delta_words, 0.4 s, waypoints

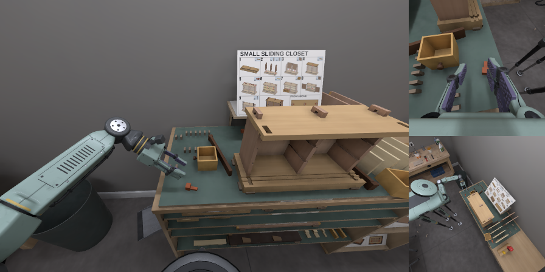R -91 406 336, 76 64 -8, -12 2 -99, 44. Base. Camera 509, 0 60 80, 100 0 0

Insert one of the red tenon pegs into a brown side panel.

R left 23 down 17 near 18 tipnear 1 cw 5 tipleft 4 B500500500
